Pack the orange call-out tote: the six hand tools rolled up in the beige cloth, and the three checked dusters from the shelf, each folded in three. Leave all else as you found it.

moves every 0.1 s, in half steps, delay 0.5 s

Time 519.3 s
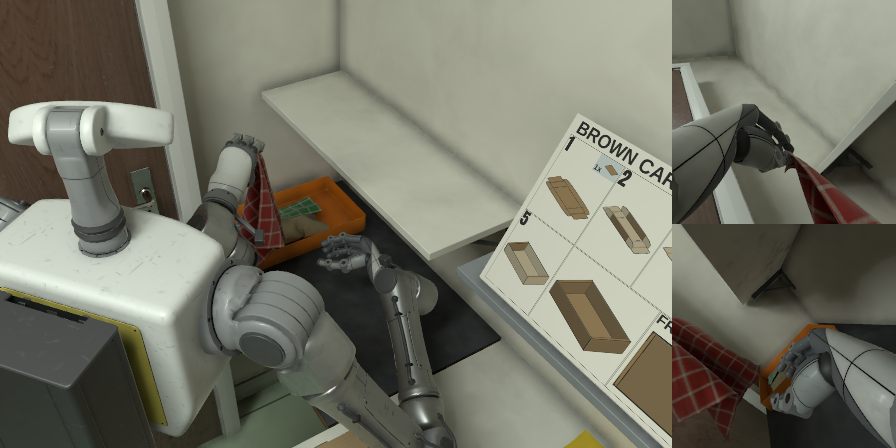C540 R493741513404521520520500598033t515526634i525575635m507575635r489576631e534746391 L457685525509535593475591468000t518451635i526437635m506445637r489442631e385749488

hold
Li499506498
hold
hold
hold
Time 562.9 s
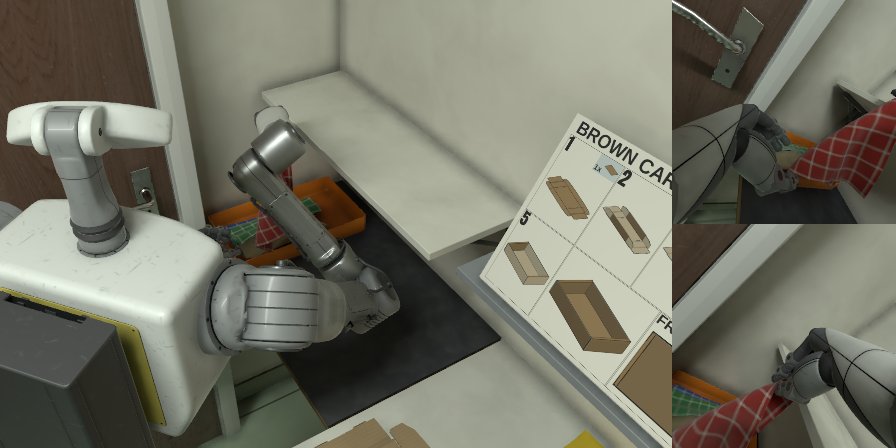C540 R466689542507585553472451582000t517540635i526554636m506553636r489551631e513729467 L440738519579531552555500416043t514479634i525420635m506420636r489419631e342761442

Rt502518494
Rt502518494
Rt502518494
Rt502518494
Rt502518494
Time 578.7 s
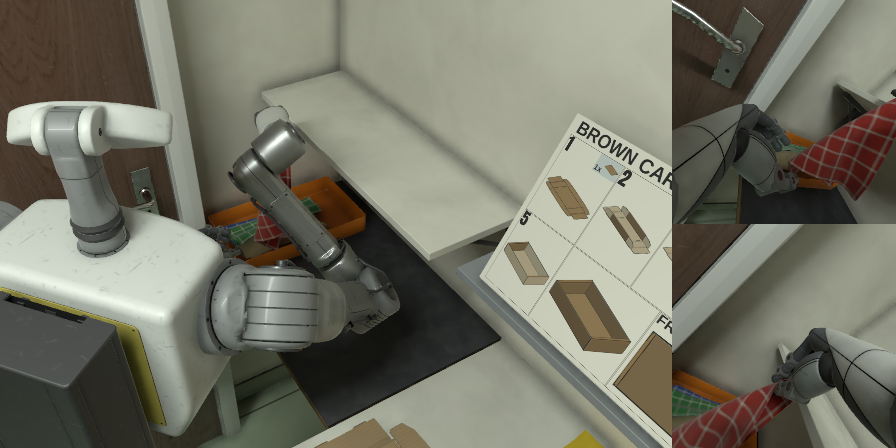C540 R466689542507585553472451582000t517540635i526554636m506553636r489551631e513729467 L440738519579531552555500416043t514479634i525420635m506420636r489419631e342761442

Rt502518494
Rt502518494
Rt502518494
Rt502518494
Rt502518494
Rt502518494
Rt502518494
Rt502518494
Rt502518494
Rt502518494
Rt502518494
Rt502518494
Rt502518494
Rt502518494
Rt502518494
R498498499500502500500t502518494
R498496503500504500500t502518494
R496496507500506500500t502518494
R496496507500508500500t502518494
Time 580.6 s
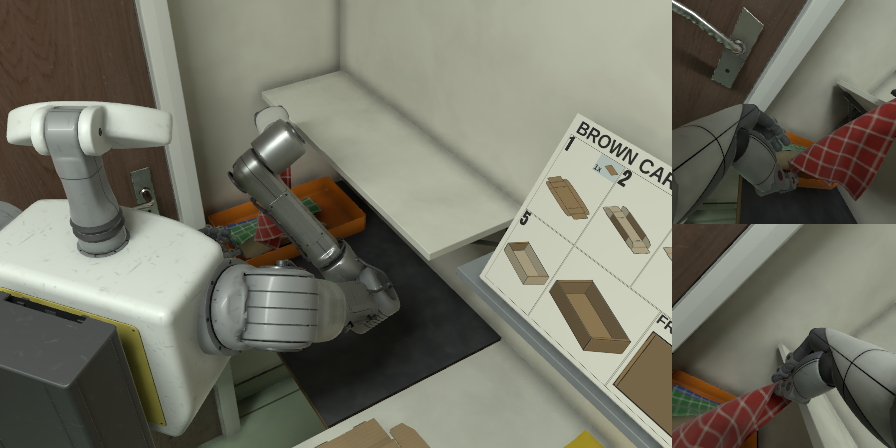C540 R466689542507585553472451582000t517540635i526554636m506553636r489551631e513729467 L440738519579531552555500416043t514479634i525420635m506420636r489419631e342761442

R495494509500510500500t502518494
R495494509498510499500t502518494
R494494510498510499500t502518494
R494494510500512500500t502518494e498482515
R496494511500512500500t502518494e506476517
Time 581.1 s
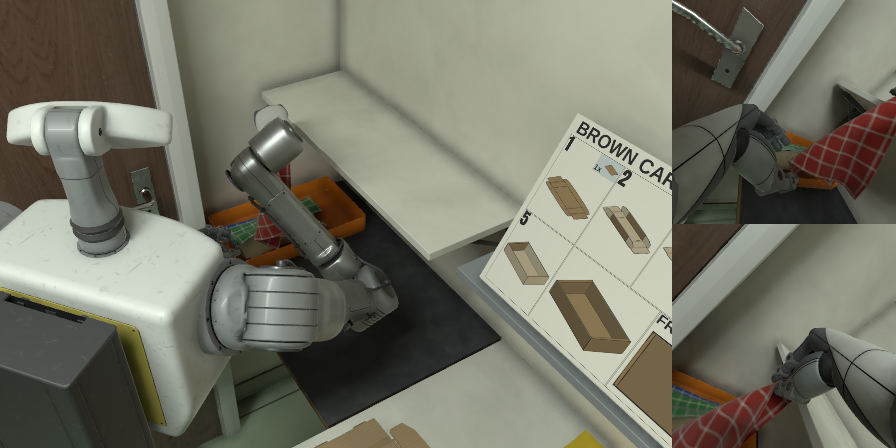C540 R466689543508585552474451583000t517540635i526554636m506553636r489551631e512728468 L440738519579531552555500416043t514479634i525420635m506420636r489419631e342761442

R496494511500512500500t502518494e506474517
R495494513498512499500t502518494e502474520
R493494515498514499500t502518494e502472520
R495494513500514500500t502518494e500474519
R495492513499514502500t502518494e500474519
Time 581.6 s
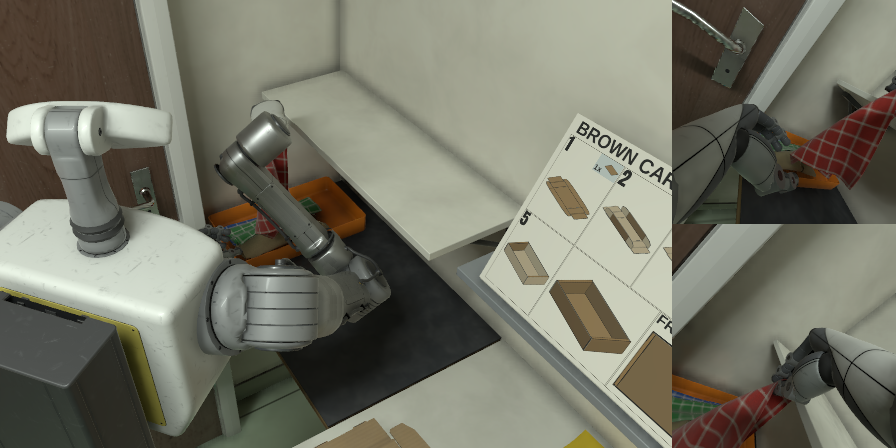C540 R465688546513585550482452586000t517540635i526554636m506553636r489551631e509725472 L440738520579531552555500416043t514479634i525420635m506420636r489419631e342761442

R495494513497512501500t502518494e493476519
R495494513498512499500t502518494e488482516
R494494510500512500500t502518494e489484514
R494494510500512500500t502518494e493480515
R496494511500510500500t502518494e498476515
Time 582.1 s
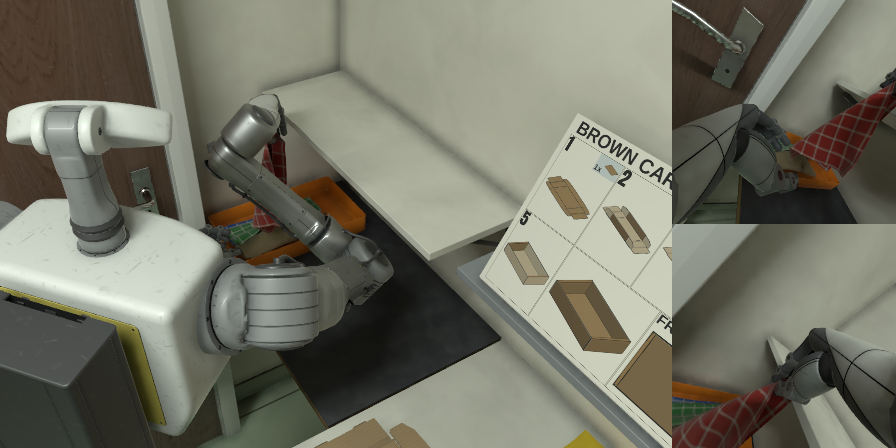C540 R464687550520586547493453588000t517540635i526554636m506553636r489551631e510718477 L440738520579531552555500416043t514479634i525420635m506420636r489419631e342761442

R497496510498510499500t502518494e501476514
R498494508498510499500t502518494e499478513
R498494508500508500500t502518494
R497496505500506500500t502518494
R498498503500506500500t502518494e500486507
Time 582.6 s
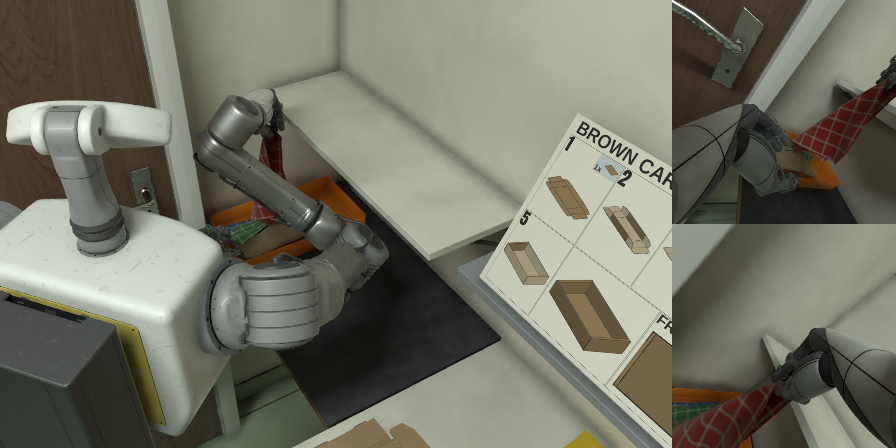C540 R463686554525587544503454589000t517540635i526554636m506553636r489551631e507713482 L440738520579531552555500416043t514479634i525420635m506420636r489419631e342761442

R499496502t502518494e506484506
Rt502518494e505490503
Rt502518494
Rt502518494
Rt502518494
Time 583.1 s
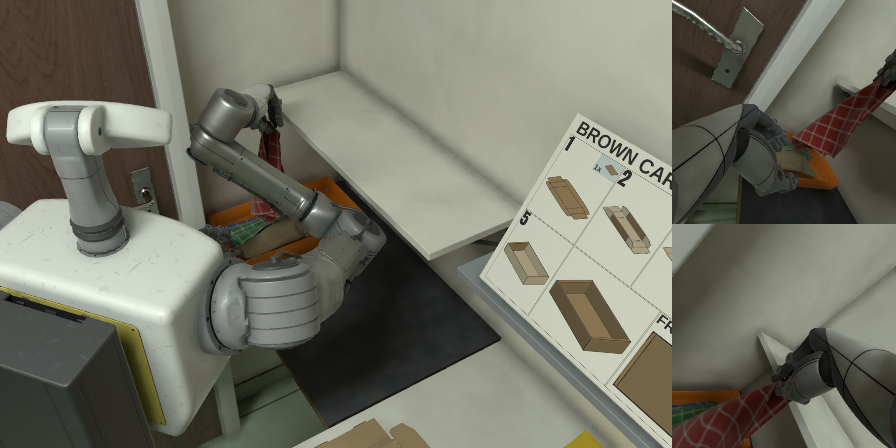C540 R462685557528587540510455589000t517540635i526554636m506553636r489551631e506708485 L440738520579531552555500416043t514479634i525420635m506420636r489419631e342761442

Rt502518494
Rt502518494
R502498497t502518494
Rt502518494
Rt502518494
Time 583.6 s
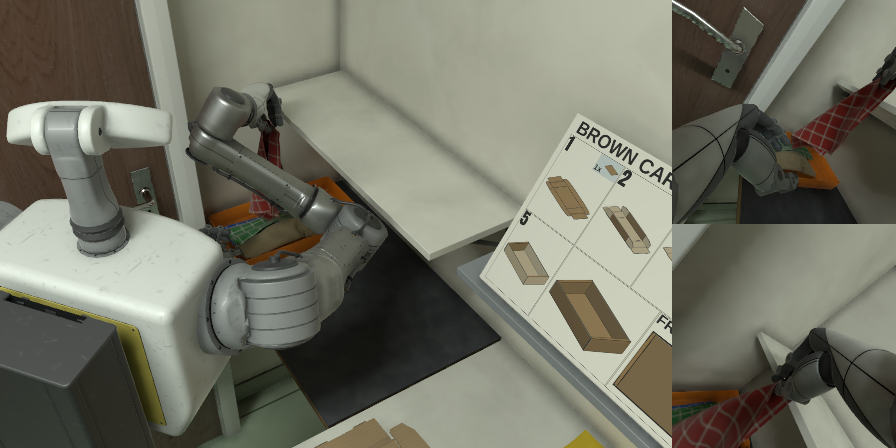C540 R462685557529587540512455589000t517541635i526554636m506553636r489551631e507706486 L440738519579531552555500416043t514479634i525420635m506420636r489419631e342761442

Rt502518494
Rt502518494
Rt502518494
Rt502518494
Rt502518494
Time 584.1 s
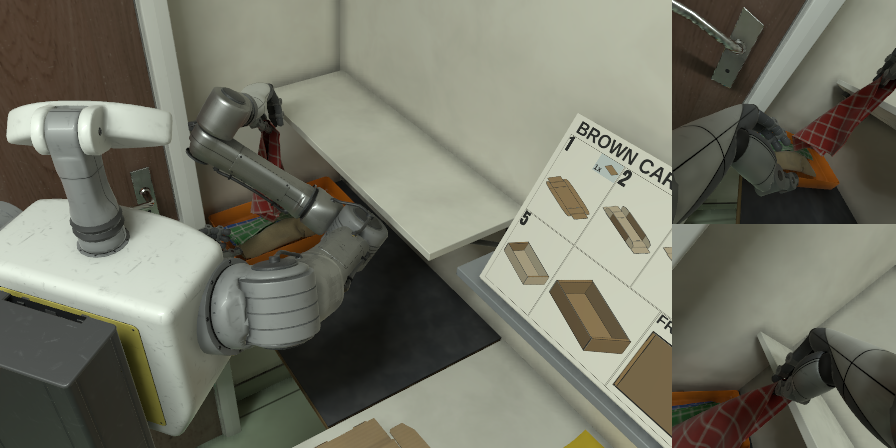C540 R462685557529587540512455589000t517541635i526554636m506553636r489551631e507706486 L440738520579531552555500416043t514479634i525420635m506420636r489419631e342761442

Rt502518494
Rt502518494
Rt502518494
Rt502518494
Rt502518494
Rt502518494
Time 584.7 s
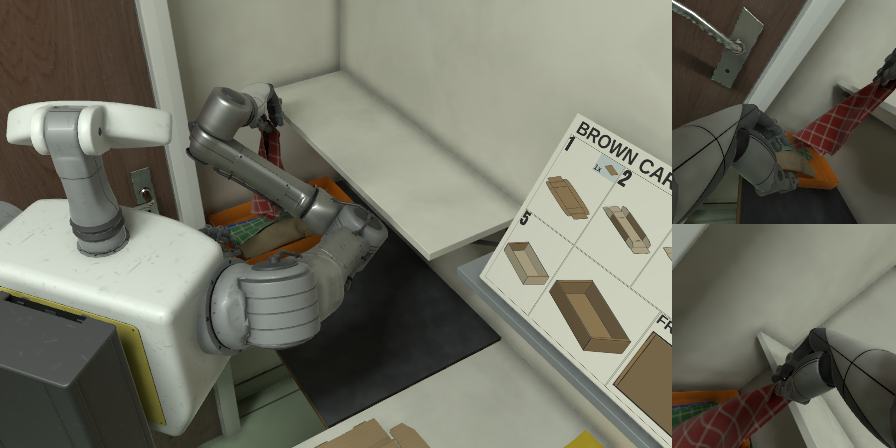C540 R462685557529587540512455589000t517541635i526554636m506553636r489551631e507706486 L440738520579531552555500416043t514479634i525420635m506420636r489419631e342761442

Rt502518494
Rt502518494
Rt502518494m500494497
Rt502518494
Rt502518494
Rt502518494
Rt502518494
Rt502518494
Rt502518494
Rt502518494
Rt502518494
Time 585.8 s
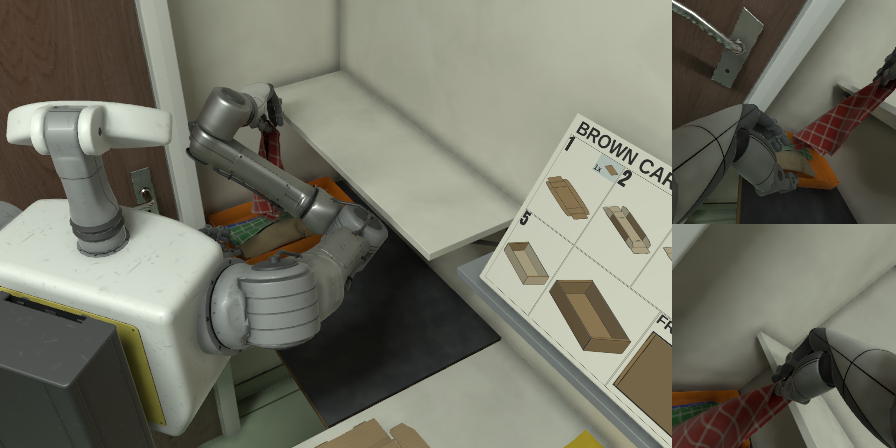C540 R462685557529587540512455589000t517540635i526554636m506553636r489551631e507706486 L440738520579531552555500416043t514479634i525420635m506420636r489419631e342761442

Rt502518494
Rt502518494
Rt502518494
Rt502518494
Rt502518494
Rt502518494
Rt502518494
Rt502518494
Rt502518494
Rt502518494
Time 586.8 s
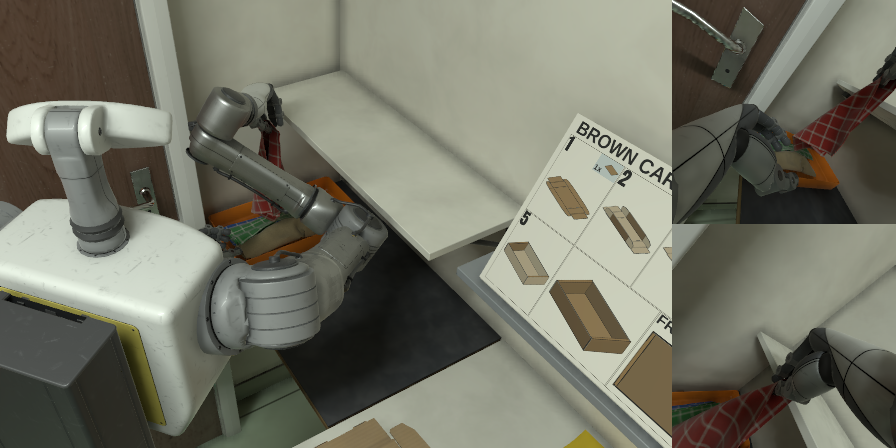C540 R462685557529587540512455589000t517540635i526554636m506553636r489551631e507706486 L440738520579531552555500416043t514479634i525420635m506420636r489419631e342761442

Rt502518494
Rt502518494
Rt502518494
Rt502518494
Rt502518494
Rt502518494
Rt502518494
Rt502518494
Rt502518494
Rt502518494
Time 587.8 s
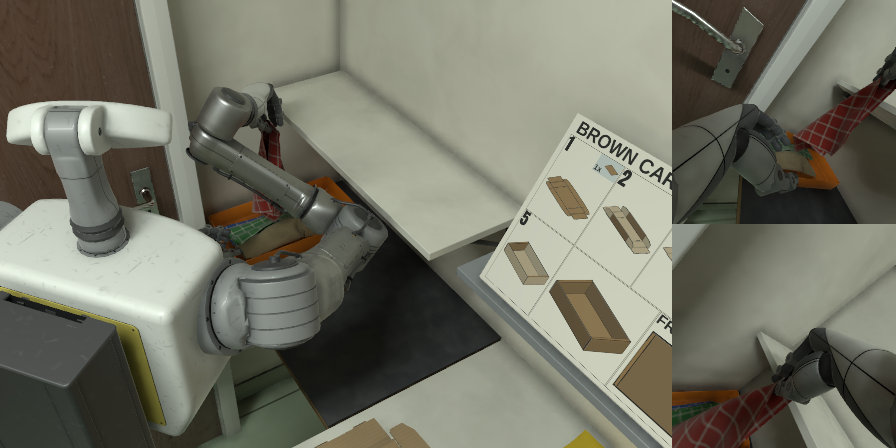C540 R462685557529587540512455589000t517540635i526554636m506553636r489551631e507706486 L440738520579531552555500416043t514479634i525420635m506420636r489419631e342761442

Rt502518494
Rt502518494
Rt502518494
Rt502518494
Rt502518494
Rt502518494
Rt502518494
Rt502518494
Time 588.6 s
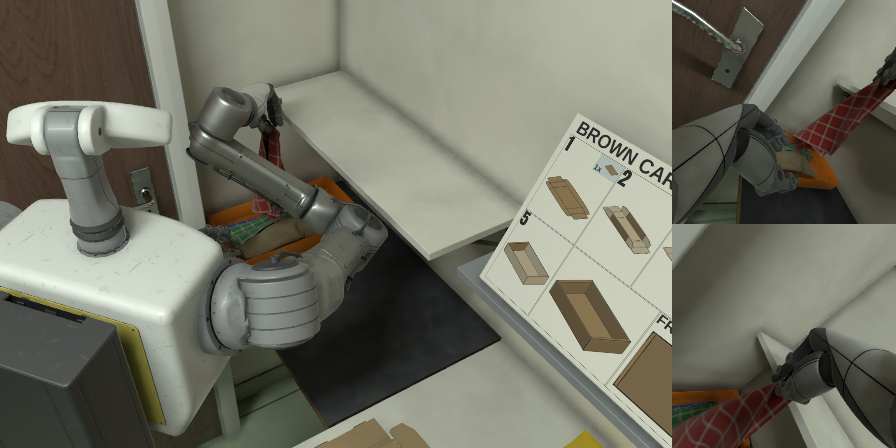C540 R462685557529587540512455589000t517540635i526554636m506553636r489551631e507706486 L440738520579531552555500416043t514479634i525420635m506420636r489419631e342761442

Rt502518494
Rt502518494
Rt502518494
Rt502518494
Rt502518494
Rt502518494
Rt502518494
Rt502518494
